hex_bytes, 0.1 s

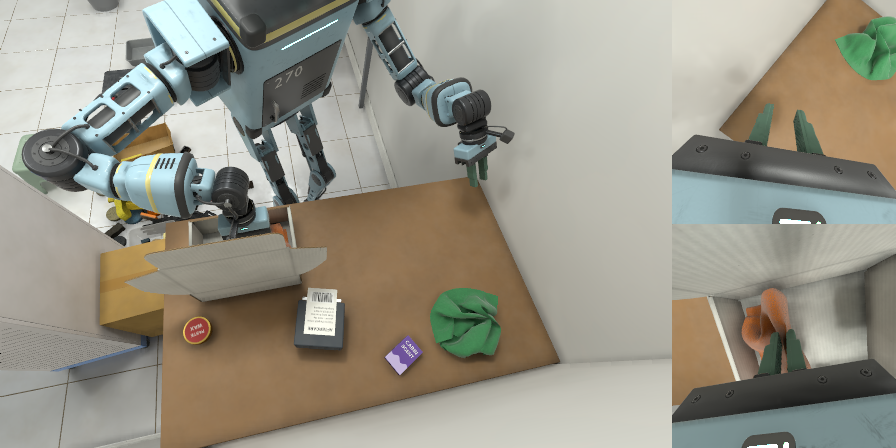R -176 780 298, 8 96 -25, -98 3 -21, 9. L 438 754 506, 36 80 -48, -80 0 -59, 30. Base. Camera 901, 4 90 43, 100 -4 0

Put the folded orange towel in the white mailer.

7CA8DD8AD830805800EEB82D81D81E8047E27F3BA6800800800
